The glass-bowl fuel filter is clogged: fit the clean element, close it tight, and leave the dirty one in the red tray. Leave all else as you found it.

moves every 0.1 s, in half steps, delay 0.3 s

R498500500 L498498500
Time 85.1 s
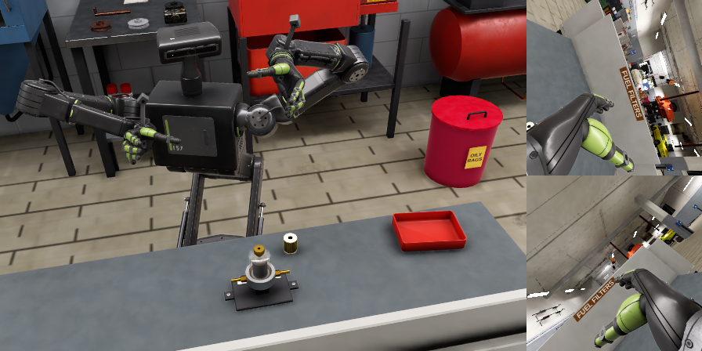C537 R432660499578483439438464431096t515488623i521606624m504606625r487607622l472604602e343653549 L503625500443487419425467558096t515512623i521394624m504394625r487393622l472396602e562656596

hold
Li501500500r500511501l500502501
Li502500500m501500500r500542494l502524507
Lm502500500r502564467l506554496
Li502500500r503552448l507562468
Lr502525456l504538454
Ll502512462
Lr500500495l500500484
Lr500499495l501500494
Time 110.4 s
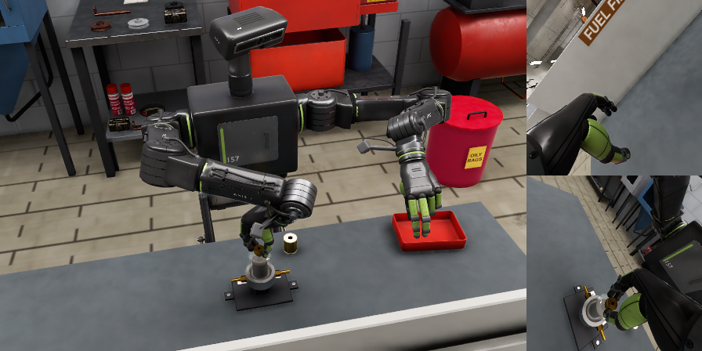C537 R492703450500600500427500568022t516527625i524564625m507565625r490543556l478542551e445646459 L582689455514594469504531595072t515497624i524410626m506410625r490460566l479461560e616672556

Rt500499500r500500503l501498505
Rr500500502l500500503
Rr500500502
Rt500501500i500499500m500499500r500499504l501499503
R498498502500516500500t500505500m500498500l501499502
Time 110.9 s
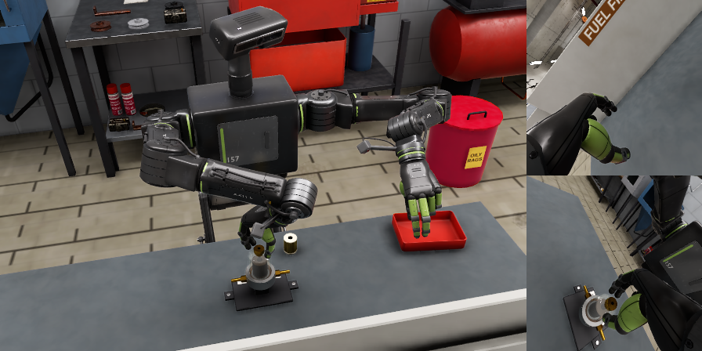C537 R492703450500600500427500568037t515521624i524572625m507572625r490541561l478540556e445646460 L582689455514594469504531595072t515497624i524410626m506410625r490460566l479461560e616672556

R498498502500538500500t500501500m500499500l501499502
R496498500500566500500r500500501e474502495
R496498500500592498500
R496496500500608498500
R496498502500612500500
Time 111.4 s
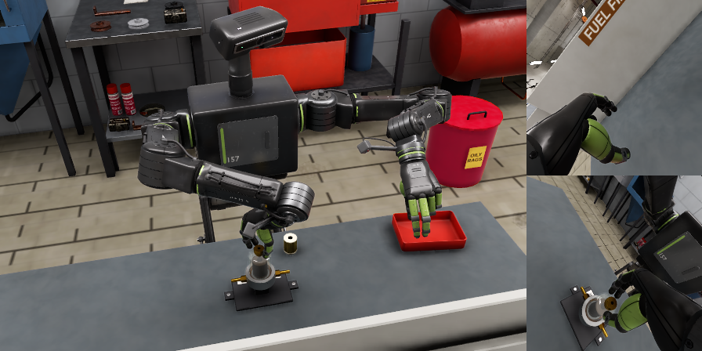C537 R492703451499600500441500581033t515524624i524572625m507571625r490540565l479539559e444647459 L582689455514594469504531595072t515497624i524410626m506410625r490460566l479461560e616672556

R498496502500612500500e400530494
R498496502500612498500
R496496502500612498500
R498496502500612498500
R498498502500610498500e419460540
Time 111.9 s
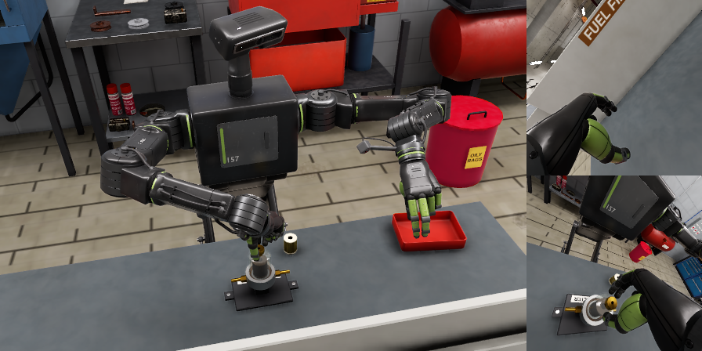C537 R492703450499600500536501593034t515522624i524572625m507571625r490540566l479539560e424650457 L581689455514594469504531595072t515497624i524410626m506410625r490460566l479461560e616672556

R498498502498608500500
R498498502498600500500
R498498502500590498500e493408554
R498498502500584498500
R498498502498568500500
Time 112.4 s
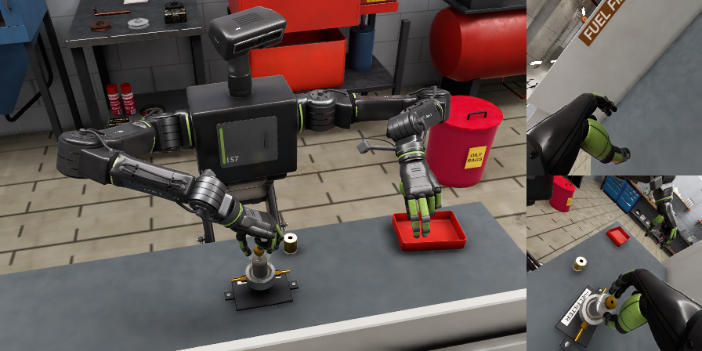C537 R492703450499600500598501518034t515522624i524572625m507571625r490540566l479539560e401643465 L581689455514594469504531595072t515497624i524410626m506410625r490460566l479461560e616672556

R498498504498550500500
R498498502500542500500
R498498500500540500500e575432556
R496498500500540500500e561452545
R496500502500544500500e547470533
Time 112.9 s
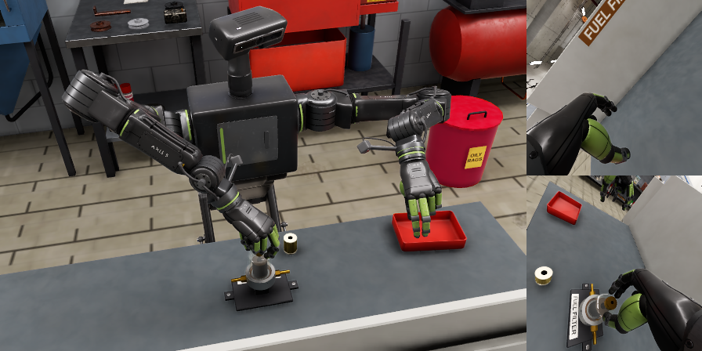C537 R492703451500600500590500457034t515522624i524572625m507571625r490540566l479539560e408617480 L582689455514594469504531595072t515497624i524410626m506410625r490460566l479461560e616672556

R498500502500550498500e539480523
R498498502500556498500e528492507
R500496500500558498500e518502492
R500498502500568500500e519512478
R498500502500590500500e533524463
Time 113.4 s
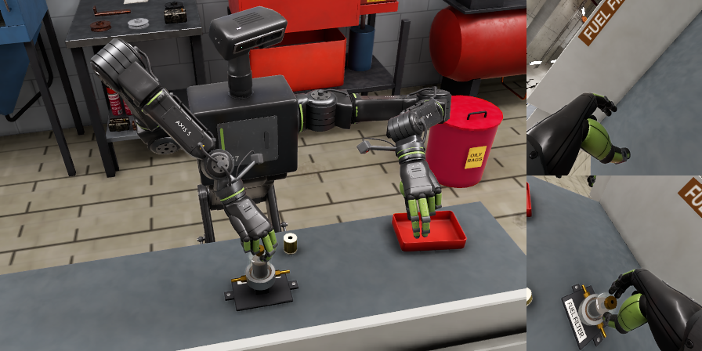C537 R492703450500600500565500424034t515522624i524572625m507571625r490540566l479539560e422605491 L581689455514594469504531595072t515497624i524410626m506410625r490460566l479461560e616672556

R498500502500606500500e549536449
R500498502500612500500e557550439
R500498502500612500500e556564433
R496500504500612500500e561564443
R496500504500612500500t500505500i500496500m500495500
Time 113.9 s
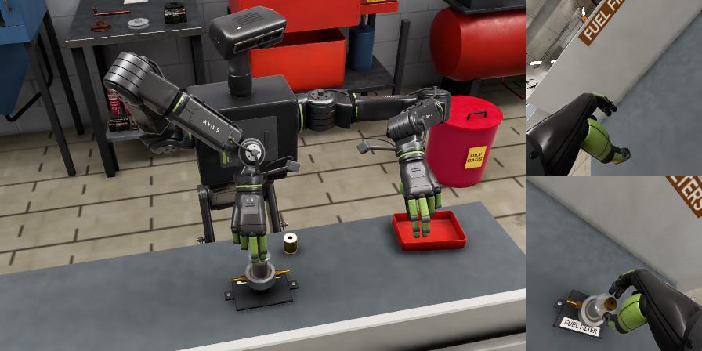C537 R492703450500600500491500400034t515522624i524572625m507571625r490540566l479539560e430610484 L581689455514594469504531595072t515497624i524410626m506410625r490460566l479461560e616672556

R496500504502612500500
R498498504502600500500t500505500i500496500m500495500e550534485
R498498502500576500500t500505500i500496500m500495500e528538479
R498500500500548500500t500504500i500496500m500495500
R496500500500522500500t500502500i500496500m500495500
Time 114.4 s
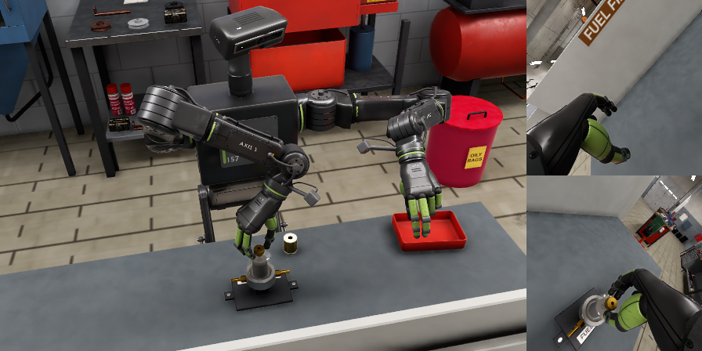C537 R492703451500600500410500457026t515526624i524568625m507567625r490540566l479539560e446623473 L582689455514594469504531595072t515497624i524410626m506410625r490460566l479461560e616672556

Rt500499500i500496500m499500500
Ri500495500
Rt501503499i499500500m500498499
Rt501511498i499498499m500495498r500500499l500500499
Rt502517496i499495498m500492497r500500497l501500497
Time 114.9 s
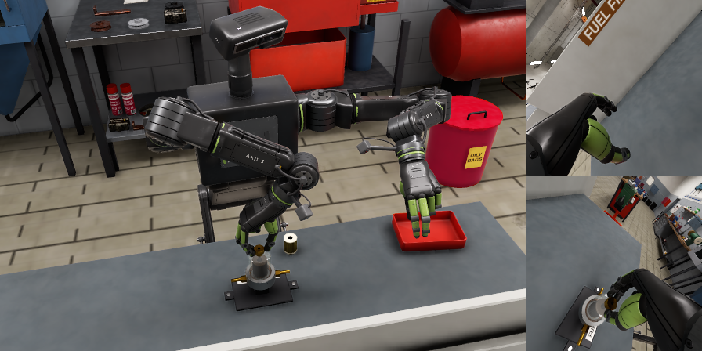C537 R492703450500600500401500486021t514527625i524563625m506563626r490540566l479539560e450628470 L581689455514594469504531595072t515497624i524410626m506410625r490460566l479461560e616672556

Ri499493498
R498500500r500500497
Rr500500497l501500497
Rm500492498
Rt502516495i499492498m500492497r500500497
R498500500500498500500t502519493i499491497m500490496r500501497l500500498
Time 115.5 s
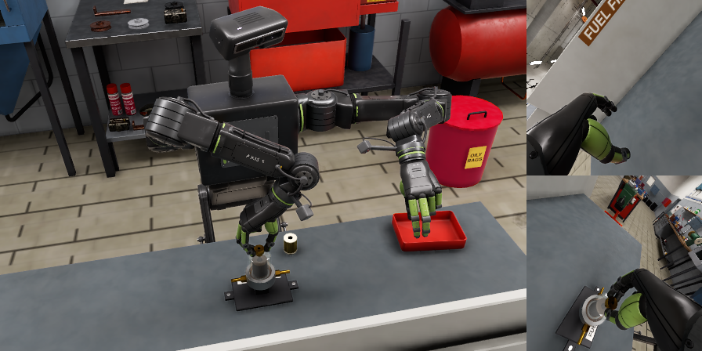C537 R492703450500600500401500486018t515530625i524563625m506562625r490540563l479539557e450628470 L582689455514594469504531595072t515497624i524410626m506410625r490460566l479461560e616672556

R498500500500482500500t502520493l500500498
R498498500500458500500i498491497r500501498l500501498
R498498500500428498500m499490496r500501498
R496500500500402498500
R496498500500390498500l500501499e436480501
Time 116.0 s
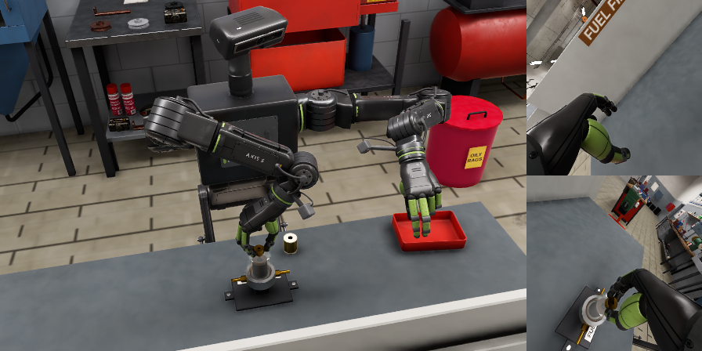C537 R492703450499600500403499476017t514530624i524562625m507562625r490541558l479539553e450628470 L582689455514594469504531595072t515497624i524410626m506410625r490460566l479461560e616672556

R496498500498388500500r500501499
R498498500498390500500
R498498498500390500500e398512494
R498498498500388500500r499501499l500501499
R496498500500390500500e388536497
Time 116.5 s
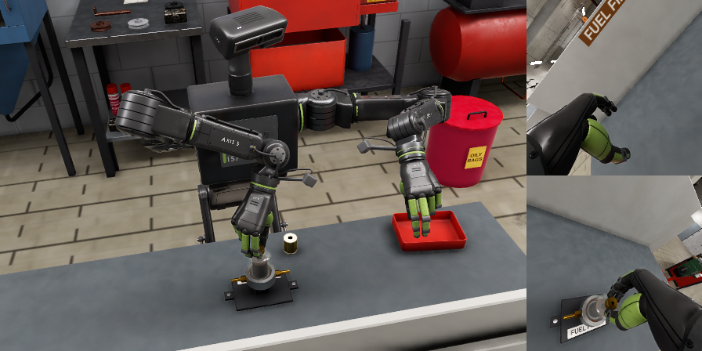C537 R492703451500600500461500408017t515530624i524562625m506561625r490542557l479541552e435624470 L582689455514594469504531595072t515497624i524410626m506410625r490460566l479461560e616671556

R496498500500398500500
R498498500500406500500e418534506
R498498500500412498500e438530507
R498498500500420498500
R498498498502426498500
